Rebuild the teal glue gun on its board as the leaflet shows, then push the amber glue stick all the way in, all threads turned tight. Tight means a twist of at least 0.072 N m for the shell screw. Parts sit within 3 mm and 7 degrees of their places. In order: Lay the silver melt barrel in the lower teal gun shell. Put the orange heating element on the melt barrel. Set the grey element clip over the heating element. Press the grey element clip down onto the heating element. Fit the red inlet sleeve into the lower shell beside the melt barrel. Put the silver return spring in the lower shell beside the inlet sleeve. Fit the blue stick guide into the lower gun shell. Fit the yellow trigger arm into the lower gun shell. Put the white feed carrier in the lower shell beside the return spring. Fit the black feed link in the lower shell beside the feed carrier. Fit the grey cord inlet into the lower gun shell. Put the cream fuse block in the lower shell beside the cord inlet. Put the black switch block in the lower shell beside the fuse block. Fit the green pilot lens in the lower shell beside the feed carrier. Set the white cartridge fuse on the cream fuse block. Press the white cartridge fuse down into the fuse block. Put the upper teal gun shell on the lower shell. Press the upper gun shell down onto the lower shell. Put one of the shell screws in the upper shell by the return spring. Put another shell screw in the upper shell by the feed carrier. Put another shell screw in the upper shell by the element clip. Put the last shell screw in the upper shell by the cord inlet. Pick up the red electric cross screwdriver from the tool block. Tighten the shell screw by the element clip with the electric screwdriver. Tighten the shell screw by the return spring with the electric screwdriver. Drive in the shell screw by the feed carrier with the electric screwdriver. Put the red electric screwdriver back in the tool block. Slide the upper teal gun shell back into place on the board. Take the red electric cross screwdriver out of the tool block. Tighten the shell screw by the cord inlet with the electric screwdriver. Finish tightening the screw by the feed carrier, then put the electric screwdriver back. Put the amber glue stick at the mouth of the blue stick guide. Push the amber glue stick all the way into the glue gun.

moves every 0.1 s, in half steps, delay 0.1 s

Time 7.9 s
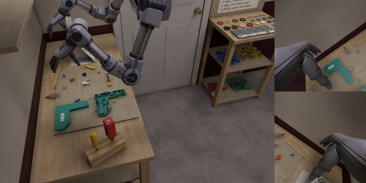C543 R366675580500600500403500476096t515488623i526605624m505606625r484606622l460602603e446667627 L406664473500600500597500523096t515512623i526395624m505394625r484394622l460398603e486671461

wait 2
Lr501511501l500502501
Lr504542494l505524507
Lr505562467l511553495
Lr503549448l512559467
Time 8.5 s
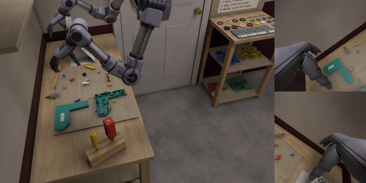C543 R366675580500600500403500476096t515488623i526605624m505606625r484606622l460602603e446667627 L406664473500600500597500523096t515512623i526395624m505394625r487425619l464415609e486671461

Lr501520459l507536454
Lr500503481l501509467
Lr500501493l499498486
Lr500500495l500499494
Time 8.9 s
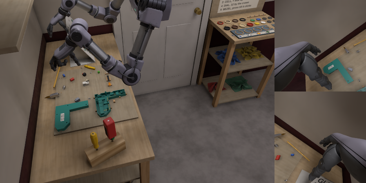C543 R366675580500600500403500476096t515488623i526605624m505606625r484606622l460602603e446667627 L406664473500600500597500523096t515512623i526395624m505394625r489460571l473463564e486671461

R516512491497500497500
R540534477493502492500
R566552465488502487500
R583560455487504484500
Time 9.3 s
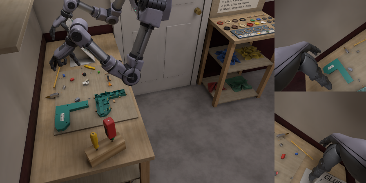C543 R372680576504600496403503477096t515488623i526605624m505606625r484606622l460602603e449669626 L406664473500600500597500523096t515512623i526395624m505394625r489460567l473463560e486671461

R592560456486504482500
R599560456486502482500
R605554460488498481500
R606548464488496481500
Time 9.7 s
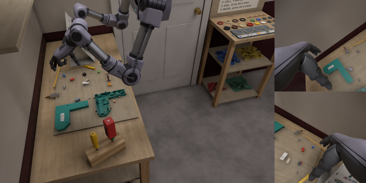C543 R393693567516598486403513478096t515488623i526605624m505606625r484606622l460602603e465677622 L406664473500600500597500523096t515512623i526395624m505394625r489460567l473463560e485671461

R609542465488496481500
R614536467488496481500
R615528469488498481500
R618522472488500481500
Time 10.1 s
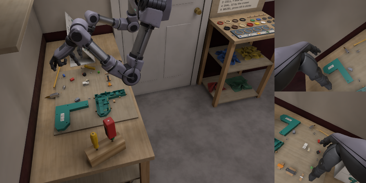C543 R417701559529593479406524474096t515488623i526605624m505606625r484606622l460602603e485681618 L406663473500600500597500523096t515512623i526395624m505394625r489460567l473463560e485671461

R617514474488500481500
R619506475487502479500
R606498479488504481500
R585494485491504484500
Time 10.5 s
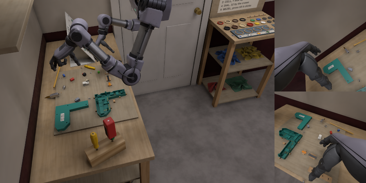C543 R443703553542586470410534473096t515488623i526605624m505606625r484606622l460602603e509679613 L406664473500600500597500523096t515512623i526395624m505394625r489460567l473463560e485671461

R555494491494502490500
R524498497
hold
hold
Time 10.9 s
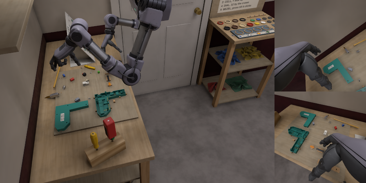C543 R454702551546582467412538473096t515488623i526605624m505606625r484606622l460602603e522675611 L406664473500600500597500523096t515512623i526395624m505394625r489460567l473463560e486671461

hold
B500498496
B500493487
B500485474
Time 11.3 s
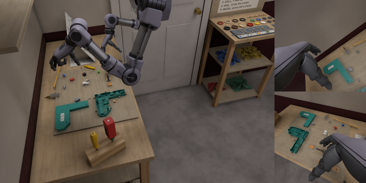C543 R453702552546582466412538473096t515488623i526605624m505606625r484606622l460602603e522675611 L405663474500600500597500523096t515512623i526395624m505394625r489460567l473463560e485671462

B500478460
B500472449
B500467439
B500462431
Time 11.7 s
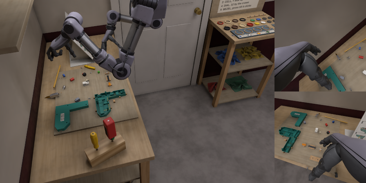C543 R452702569541582461409538485096t515488623i526605624m505606625r484606622l460602603e527675618 L394663498500600500600500510096t515512623i526395624m505394625r489460567l473463560e474671473

B500460427
B499458424
B499459425
B499461428
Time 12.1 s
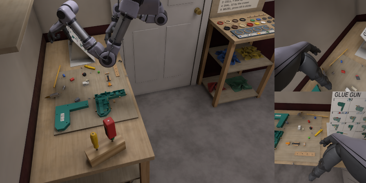C543 R455702600532582452408538505096t515488623i526605624m505606625r484606622l460602603e538675630 L383663542500600500599500488096t515512623i526395624m505394625r489460567l473463560e455671500

B500463433
B500467440
B500472449
B500479460
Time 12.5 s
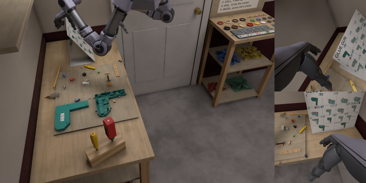C543 R463702625522582447411538523096t515488623i526605624m505606625r484606622l460602603e551675639 L381664582500600500595500469096t515512623i526395624m505394625r489460567l473463560e443671528

B500486474
B500494488
hold
hold
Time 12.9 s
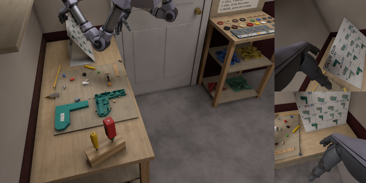C543 R467702633518582446412538529096t515488623i526605624m505606625r484606622l460602603e557675641 L382664596500600500593500462096t515512623i526395624m505394625r489460567l473463560e440671541

hold
hold
hold
hold
L501500503503498499500
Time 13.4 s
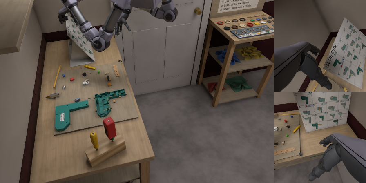C543 R466702632518582446412538529096t515488623i526605624m505606625r484606622l460602603e556675641 L382664595500600500593500463096t515512623i526395624m505394625r489460567l473463560e440671540

L498500506506496499500
L498502511510494499500
L499502513515492498500
L500502519519490496500
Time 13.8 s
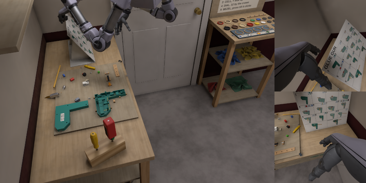C543 R466702632518582446412538529096t515488623i526605624m505606625r484606622l460602603e556675641 L382664597501600506594501466096t515512623i526395624m505394625r489460567l473463560e441672540

L498502522522488495500
L497500527528486494500
L497500527531484492500
L499498528536482488500
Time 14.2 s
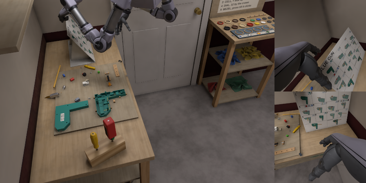C543 R466702632518582446412538529096t515488623i526605624m505606625r484606622l460602603e556675641 L382664603503597524597503475096t515512623i526395624m505394625r489460567l473463560e442672540

L500498533542478486500
L499494535546476484500
L499490535549476479500
L497488531552474474500
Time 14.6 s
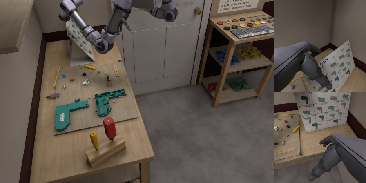C543 R466702632518582446412538529096t515488623i526605624m505606625r484606622l460602603e556675641 L382662612507584554600497492096t515512623i526395624m505394625r489460567l473463560e445673537

L496484528557470470500
L496480526559470467500
L493478522561470463500
L489476517567466457500
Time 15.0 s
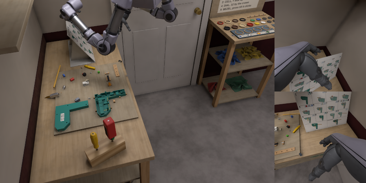C543 R466702632518582446412538529096t515488623i526605624m505606625r484606622l460602603e556675641 L381657619508551585596473507096t515512623i526395624m505394625r489460567l473463560e448674535

L487474509569466451500
L483474501572466446500
L478474490574466443500
L472478480577468438500
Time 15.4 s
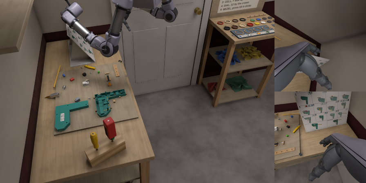C543 R466702632518582446412538529096t515488623i526605624m505606625r484606622l460602603e557675641 L377650621494501600577437506096t515512623i526395624m505394625r489460567l473463560e453676531

L467482470580468434500
L464490460581468433500
L460496451582468431500
L458504443587468427500
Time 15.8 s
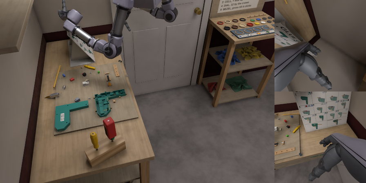C543 R466702632518582446412538529096t515488623i526605624m505606625r484606622l460602603e557675641 L368645613460456581541413473096t515512623i526395624m505394625r489460567l473463560e458676528

L456514434588468428500
L460526429587470430500
L461536423589470431500
L464544418590470434500
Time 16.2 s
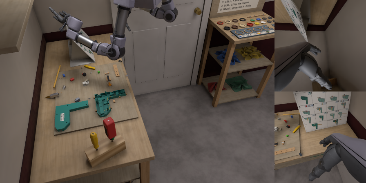C543 R466702632518582446412538529096t515488623i526605624m505606625r484606622l460602603e556675641 L357648596419451533509434425096t515512623i526395624m505394625r489460567l473463560e463677524

L468552416592470438500
L474558415591468442500
L479564413592466445500e524498485
L485568412592464449500e522496481
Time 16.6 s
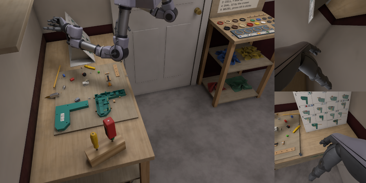C543 R466702632518582446412538529096t515488623i526605624m505606625r484606622l460602603e557675641 L350661576402487489512493401096t515512623i526395624m505394625r489460567l473463560e468677521

L490570415587464456500
L497574415587462460500
L503574417584460465500
L507568419579460472500
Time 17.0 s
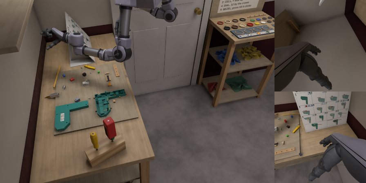C543 R466702632518582446412538529096t515488623i526605624m505606625r484606622l460602603e557675641 L349678556411534469544546423096t515512623i526395624m505394625r489460567l473463560e473676517

L511566424573460478500
L514564421571458481500
L518560426564458486500
L521556430557458489500
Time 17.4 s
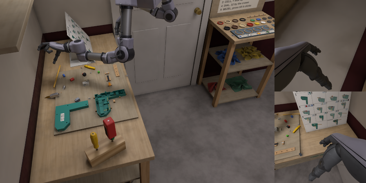C543 R466702632518582446412538529096t515488623i526605624m505606625r484606622l460602603e557675641 L352693539428564473569567472096t515512623i526395624m505394625r489460567l473463560e477675513

L523554434553460491500
L524548440548460495500
L524542444542462498500
L523538448536466499500
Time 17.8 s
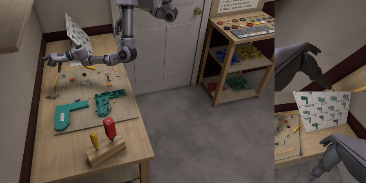C543 R466702632518582446412538529096t515488623i526605624m505606625r484606622l460602603e557675641 L358705525439577480574564521096t515512623i526395624m505394625r489460567l473463560e480674512

L523532453531468500500
L522528457526470500500
L520524465521476501500
L517520470518480502500
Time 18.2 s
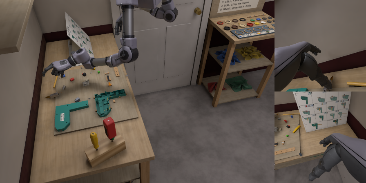C543 R466702632518582446412538529096t515488623i526605624m505606625r484606622l460602603e557675641 L363712515443580485565556551096t515512623i526395624m505394625r489460567l473463560e483674510

L513516475513484501500
L508510484509488501500
L506506490504492500500
hold
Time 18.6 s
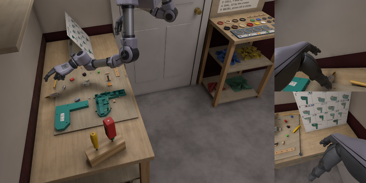C543 R466702632518582446412538529096t515488623i526605624m505606625r484606622l460602603e557675641 L366715511443581486558552562096t515512623i526395624m505394625r489460567l473463560e484673510

hold
hold
L490498494510478488500t500498501i500502501m500502500
L483500489519458474500t500494501i499505501m500506500
L478504493523450467500t500492501i499508501m500509500
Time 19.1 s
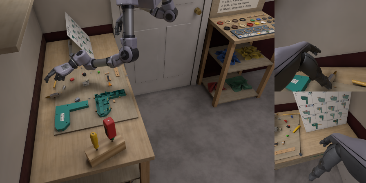C543 R467702632518582446412539529096t515488623i526605624m505606625r484606622l460602603e557675641 L366716509447583484555548568096t515512623i526395625m505394625r489460567l473463560e482674512

L480512490523448465500t500490501i499510500m500510500
L480518487523448465500t500490500i499510500m500510500
L480524487523448465500t500489500i499510500m500511500
L483534487523448465500t500490500i499510500m500511500
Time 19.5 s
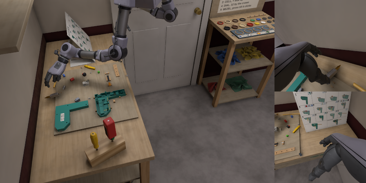C543 R466702632518582446412538529096t515488623i526605624m505606625r484606622l460602603e557675641 L362719507474596486534523591078t515500625i525408626m505406625r489460567l473463560e464676522

L483542487521448466500t500489500i499510500m500511500
L484552488518458471500t500489500i499510500m500511500
L486558491514468478500t500490500i499510500m500511500
L498540496506484490500t500490500m500507500
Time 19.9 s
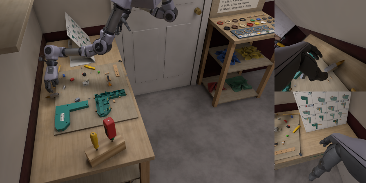C543 R466702632518582446412538529096t515488623i526605624m505606625r484606622l460602603e557675641 L359728504501600498501502600051t515486625i523421626m505421625r489460567l473463560e441670531

Lt500496500i499505500m500505500
L501502498t500497500i500504500m500504500
Lt500496499i500504499m500503499r500500499
Lt501479494i499511497m500510496r500500497l500500498
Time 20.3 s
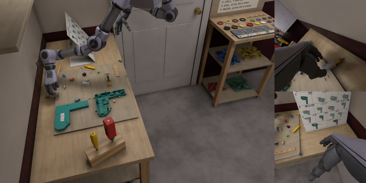C543 R466702632518582446412538529096t515488623i526605624m505606625r484606622l460602603e557675641 L359733504506600501494500600034t515478625i523429626m505429625r489460567l473463560e435667534

L502500501500502500500t500499500i500501500m500501500r500500499l500500499
L499502509498510506500t500493499i500504500m500504500
L498504518500516512500t499509502i500495501m500495502r500500502l500500501
L500504514501512510500r500500501
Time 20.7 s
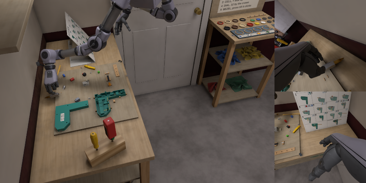C543 R466702632518582446412538529096t515488623i526605624m505606625r484606622l460602603e557675641 L359733505504600500497500600020t516470623i522434625m505434624r489460565l473463559e437668534

hold
L497498501500500500500t500503501
L500500500
hold
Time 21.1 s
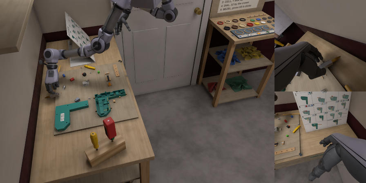C543 R466702632518582446412538529096t515488623i526605624m505606625r484606622l460602603e557675641 L358734507500600500503500600029t515475624i522431625m505431625r489460566l473463559e440670534

hold
hold
L500506493500502500500
L500514486
L500526488
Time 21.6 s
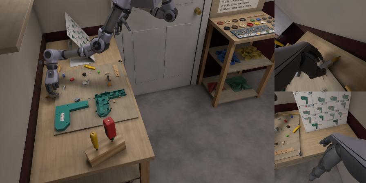C543 R466702632518582446412538529096t515488623i526605624m505606625r484606622l460602603e557675641 L359735506500600500503500600030t515476625i522431625m505430625r489460566l473463559e440670533

L500536496
L502530501
L502516501
L500506500
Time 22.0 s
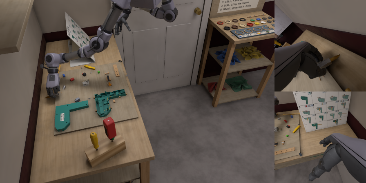C543 R466702632518582446412538529096t515488623i526605624m505606625r484606622l460602603e557675641 L359741505500600500503500600030t515476625i522431625m505430625r489460566l473463559e439669535

hold
hold
Lt500496500i500502500m500503500
Lt500494500i500504500m500505500
Lt500494500
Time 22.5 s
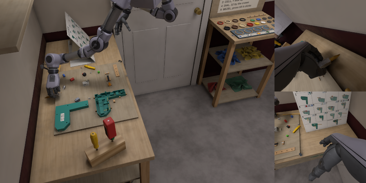C543 R466702632518582446412538529096t515488623i526605624m505606625r484606622l460602603e557675641 L359741505500600500503500600027t515474625i522432625m505432625r489460566l473463559e438669535

Lt500495500i500504500m500505500
Lt500496500i500504500m500505500
Lt500495500i500504500m500505500
Lt500500499i500499500m500505500
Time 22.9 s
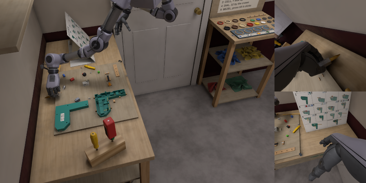C543 R466702632518582446412538529096t515488623i526605624m505606625r484606622l460602603e557675641 L359741505500600500503500600016t515468625i522436625m505438625r489460566l473463559e438669535

L500502500t501494498i500502499m500502499
Lt501487495i500505498m500504497r500500497l500500498
Lt502481494i499508498m500506496
Lt501483495m500507497r500500497l500500497
